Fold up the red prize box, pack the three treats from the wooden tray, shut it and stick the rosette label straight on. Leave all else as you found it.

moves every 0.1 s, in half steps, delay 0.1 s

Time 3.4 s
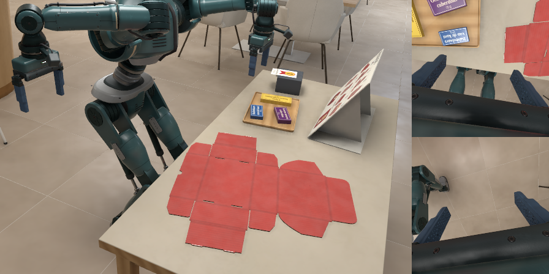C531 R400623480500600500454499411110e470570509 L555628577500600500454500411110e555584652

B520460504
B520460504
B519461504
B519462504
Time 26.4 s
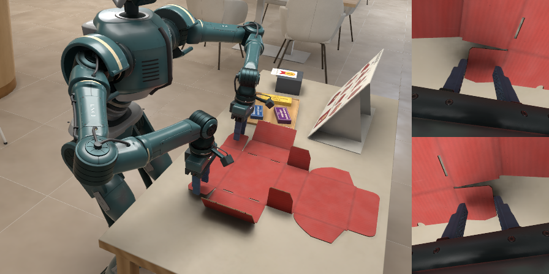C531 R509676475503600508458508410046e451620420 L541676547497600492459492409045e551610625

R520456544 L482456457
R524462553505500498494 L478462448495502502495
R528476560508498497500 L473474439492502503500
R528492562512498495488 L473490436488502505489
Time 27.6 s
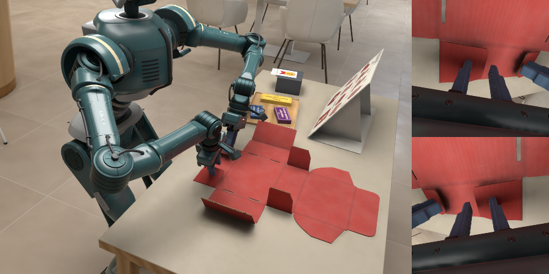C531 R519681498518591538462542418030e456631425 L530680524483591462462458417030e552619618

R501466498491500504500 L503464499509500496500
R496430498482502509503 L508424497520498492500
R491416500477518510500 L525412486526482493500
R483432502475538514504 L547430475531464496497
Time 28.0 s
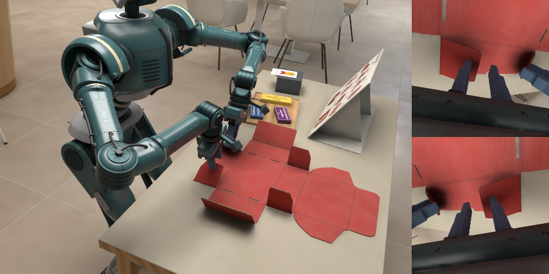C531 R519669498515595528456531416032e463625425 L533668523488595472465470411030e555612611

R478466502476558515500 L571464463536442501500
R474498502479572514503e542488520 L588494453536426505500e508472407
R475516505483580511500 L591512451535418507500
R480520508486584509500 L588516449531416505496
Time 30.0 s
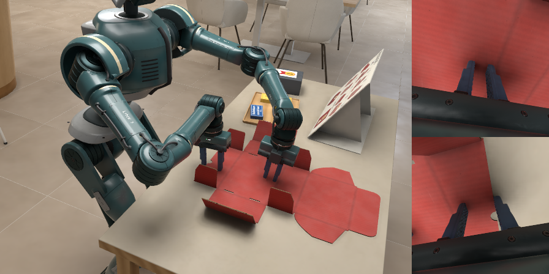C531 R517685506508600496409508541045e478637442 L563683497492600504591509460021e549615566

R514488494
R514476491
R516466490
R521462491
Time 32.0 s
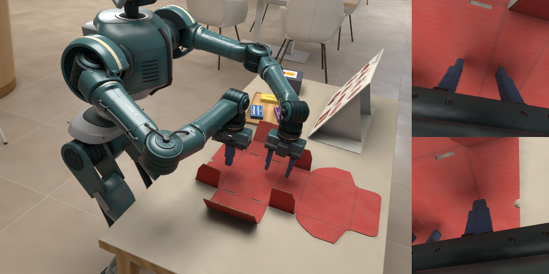C531 R530676500500600500409500541000e484628441 L570678500493600503591508459060e551612569

L536494514498500495500
L536494514498500495519
L536494512498500495500
L536492514498500495519
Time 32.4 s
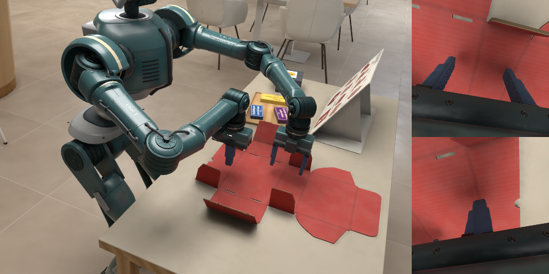C531 R530676500500600500409500542000e484627441 L577676503497600502591503459088e552611571

L536492517497500496500
L539494525497500496507
L542496549
L543498570499500497500
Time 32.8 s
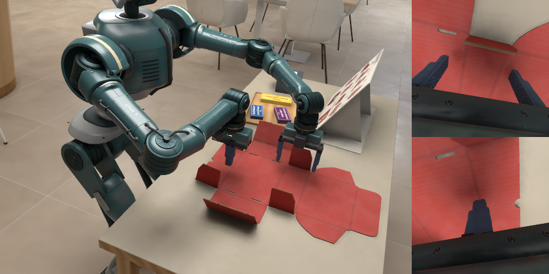C531 R530676500500600500409500542000e484627441 L585675509499600500591501459104e553610576

L529500553
hold
hold
hold
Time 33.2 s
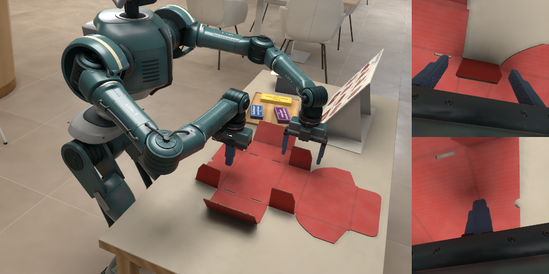C531 R530676500500600500409500542000e484627441 L589675515500600500591500459104e555610582

R494494503500500500510 L483500489501500503486
R488488505500500500519 L466500475503500504471
R487486504 L457498466502500505500
R486488506500500500518 L459498467502500505470
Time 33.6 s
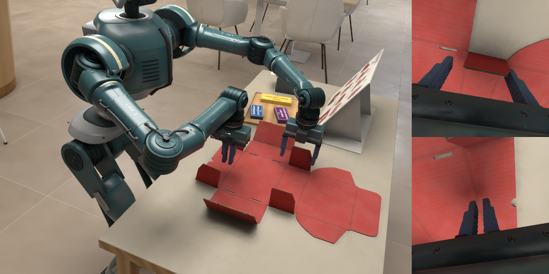C531 R528674501500600500409500542019e483627441 L583675511498600501591502459080e554610579

R483490507 L459500470503500506500
R479494509499500497510 L458500469503500506474
R470504514497500494500 L459500470502500505500
R461516518496500491508 L459500470502500505477
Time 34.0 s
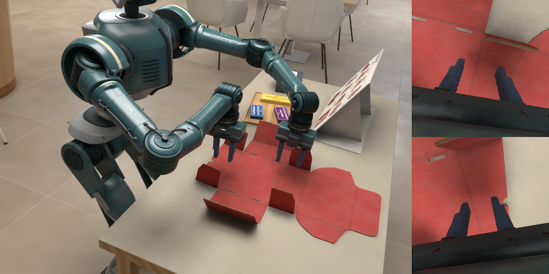C531 R523673503503600499409503541037e483627440 L575674505494600503591507459045e553610573

R458528521496500491500 L459502470502500505500
R461538518497500489500 L459510470503500504484
R476542512 L461532471503500504500
R491542504499500497500 L467552476502500505500
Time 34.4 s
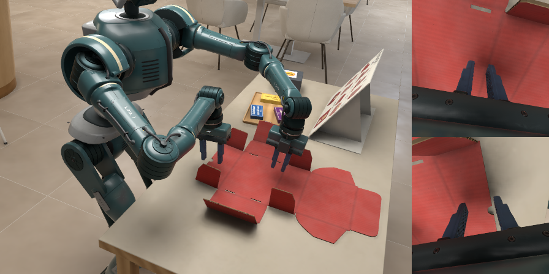C531 R516680507510599496409510541045e480632440 L566677498491599505591510459020e550612567

R500532500 L480554487
R503520499 L493542496
R508510497 L498526499
R515506492
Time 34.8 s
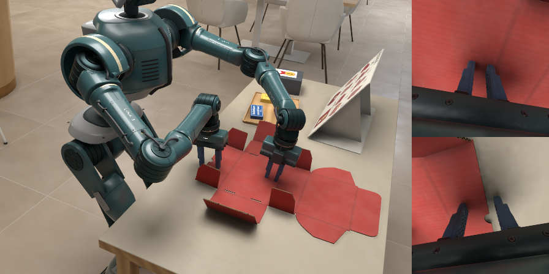C531 R516684507510599496409511541045e480633440 L564683497490599504591511459020e548615565

R522502489 L497526501
R524500488
R518500491
hold
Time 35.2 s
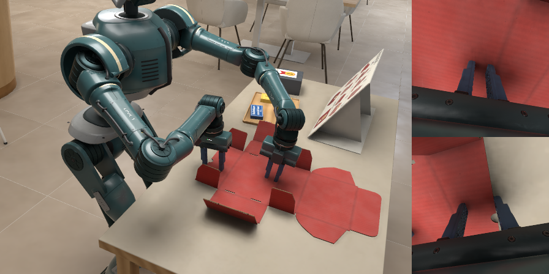C531 R519684505509600497409509541046e480633440 L564683497490599504591511459020e549615565

L497526501
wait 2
R512490495499500497500
R513478493
R514468491
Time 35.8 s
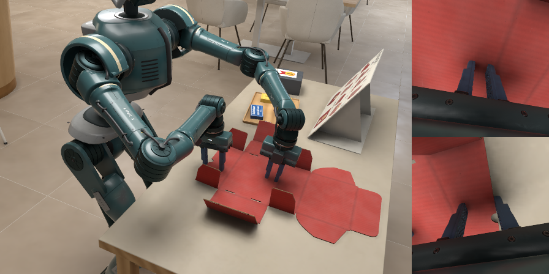C531 R519684505509600497409509541046e480633440 L564683497490599504591510459020e549615565

R519462490
R524458488
R531452484498500499494
R541452481
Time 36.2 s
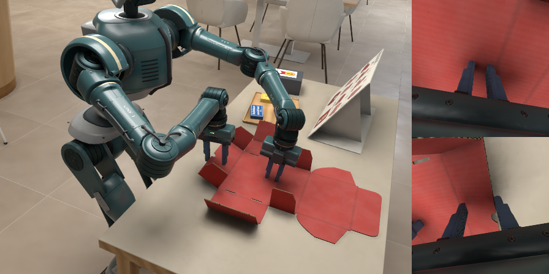C531 R521676504509600497409509541046e481629440 L564683496491599504591510460020e549615565

R552454478499500497487
R559466474
R560482472500500500488
R535512485503500504500
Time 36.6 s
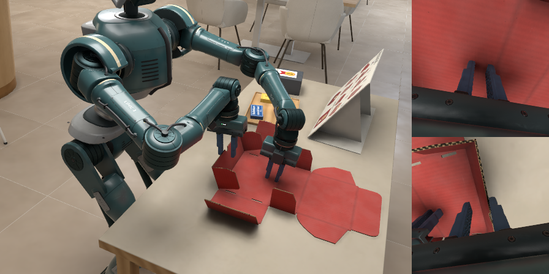C531 R531667500509600496409510540026e485622440 L564683496491599504591510460020e549615565

R509540496503500508491
R495550502505500512500
R496546500505500512487 L498522504503502504513
R495530502 L505498507502502501500
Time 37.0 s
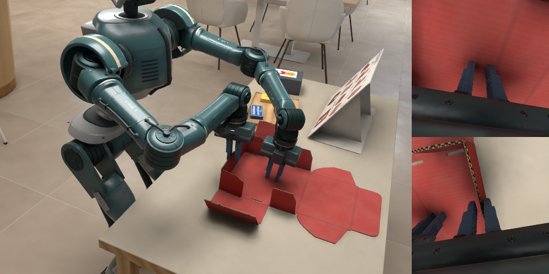C531 R532673499502600500409502541009e484626441 L564683496490599504591510460021e549615565

R495514502 L518476509499500497521
R495510502 L532470512
L534476513497500496518
R496510503501500503500 L536488514497500496500
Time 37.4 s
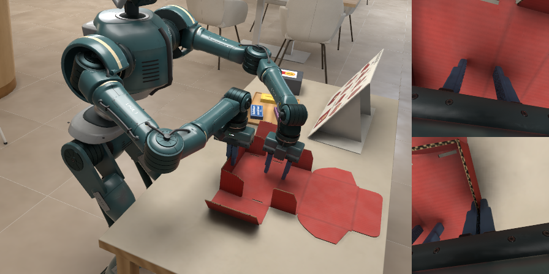C531 R531675499501600500409501541002e484626441 L568679498492600504591509459051e550612568

L536492514497500496518
L536494512498500495500
L536494512498500495519
L536494514498500495500
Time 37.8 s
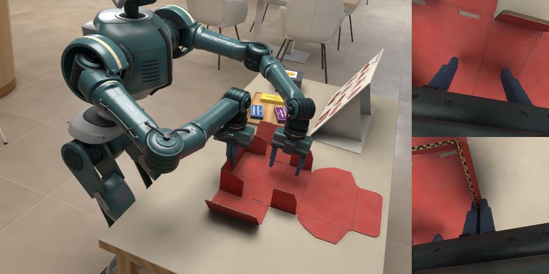C531 R531675499501600500409501541002e484626441 L575677501496600502591505459078e551611570

L537492515497500496519
L538492518497500496500
L539494525498500495507
L542496549
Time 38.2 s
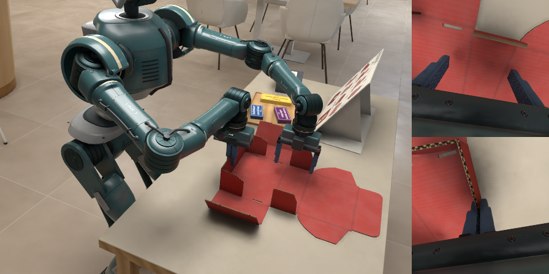C531 R531675499501600500409501541002e484626441 L583675505499600500591501459104e552610573

L544500571
L529502553
hold
hold
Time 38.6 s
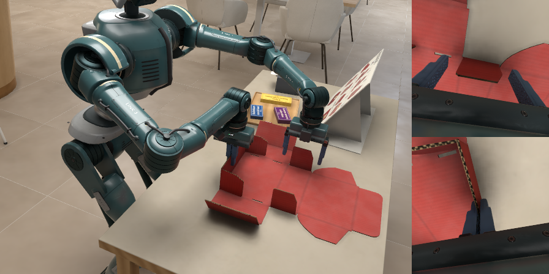C531 R531675499501600500409501541002e484626441 L590675516500600500591500459104e555610581

hold
hold
hold
R500510500501504503500 L487500507500500500490
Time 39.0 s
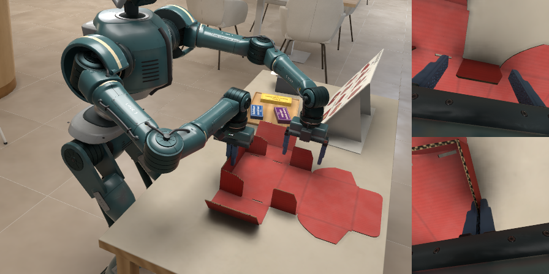C531 R531675499501600500409501541002e484626441 L590675515500600500591500459104e555610581

R503510499501508503500 L476500512500500500486
R506510497501512503500 L478498511
R509510496501514503500 L483494507499500502500
R509510496500514500500 L481490506498500504500
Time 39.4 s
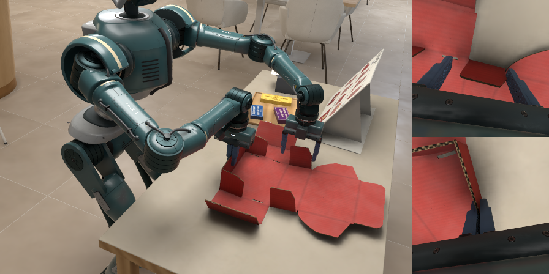C531 R532675499499600501411499545003e484626441 L587673517502600499591498459091e556609586

L477484509497500505497
L472482510498500508500
L472478510496502507495
R504510497497504496500 L469480511496502507500e502484530
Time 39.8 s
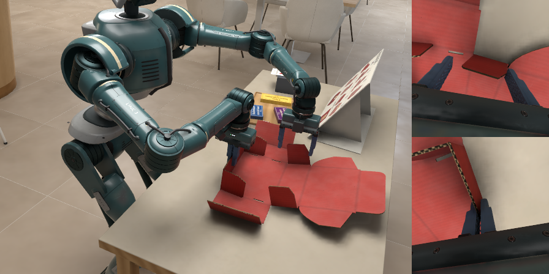C531 R532675499499600501411498546004e484627441 L583668519501600495591498459086e556607591

R504508497497502496500 L467484512495500509494
R503508499499502497500 L464486513495500509500
R503508499498502499500 L463492515495500509495
R501508498 L460496515496500507500
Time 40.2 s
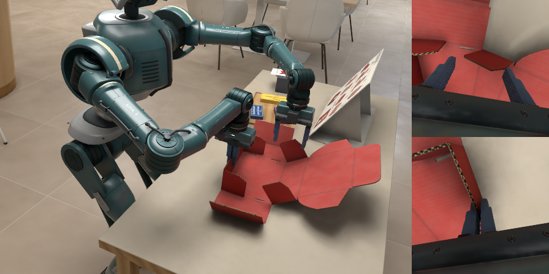C531 R532675499500600501410499544004e484627441 L577664521499600490591497459077e557604598

R501508498498502499500 L458502516496500507495
L458510516495500509500
L459516517495500509497
R500508500500504500500 L465520515497502510500
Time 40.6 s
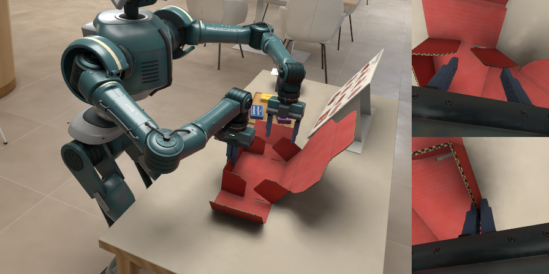C531 R532675499500600500410500543003e484627441 L570663524497599486591497460070e556604605

R500508500500502500500 L471524512
L479524509500500509500
R497508501499500502500 L485526508
L490530506503500508500
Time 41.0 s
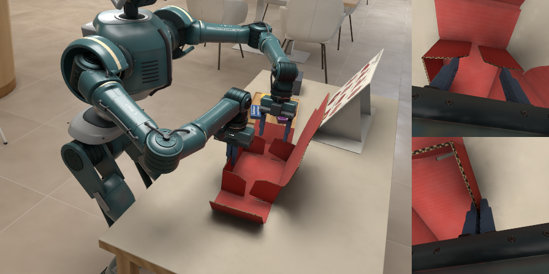C531 R531675499501600500409501541003e484627441 L566663526495598483591497459070e556605608

R497508501501500503500 L493532505504500509500
R497508501 L495532504
hold
hold
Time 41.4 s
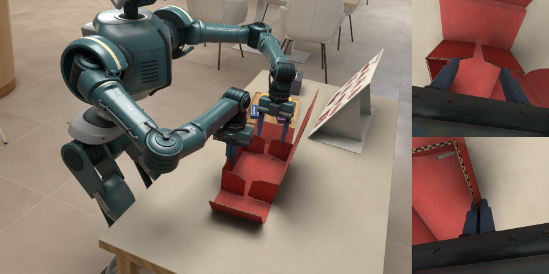C531 R531675500502600500408502539003e484627441 L564664526494598483591498459069e556606609

hold
L489530512503494506500
L478530520503490508500
L482526518504492509500
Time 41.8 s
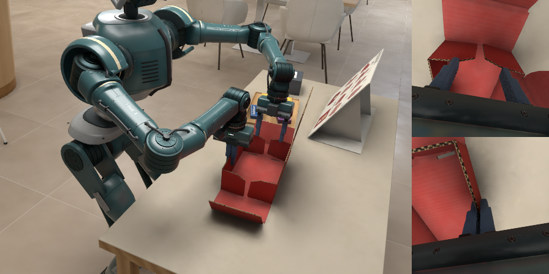C531 R531675500502600500408502539003e484627441 L562665528495598483593498463069e555606611

L486522509505496507500
hold
hold
hold
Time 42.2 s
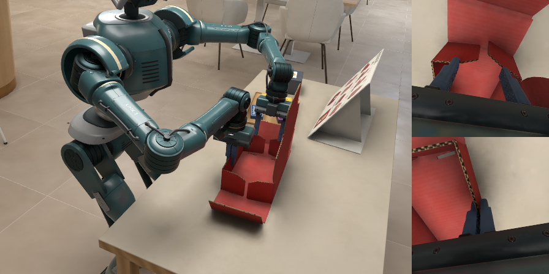C531 R531675500502600500408501539003e484627441 L562665528494598484593500464069e555606611

R500500500500500500500
hold
hold
hold
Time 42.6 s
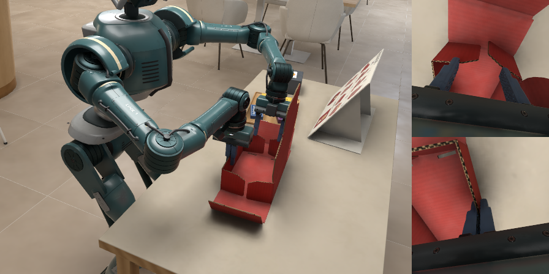C531 R531675500502600500407502538002e484627441 L562665528493598484593500464069e555606611

R503500499501502503517
hold
hold
R502500501500504500500
hold
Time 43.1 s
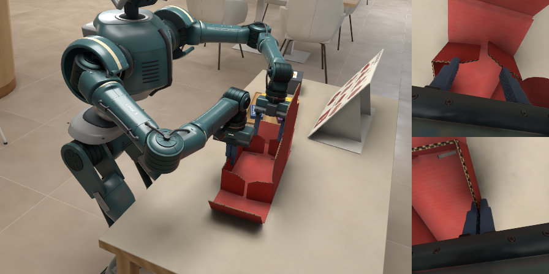C531 R531675500502600500407502538005e484627441 L562665528493598484593500464069e555606611

R500502500
hold
hold
R500484500501502503503
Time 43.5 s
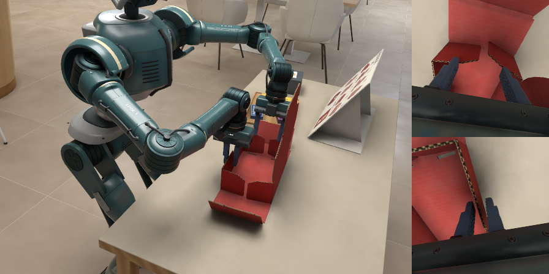C531 R531675500502600500408502539019e484627441 L562665528493598484593501464070e555606611

R498444499501504503500
R499420488502496501500
R500428457503474495500
R500454426503452490494
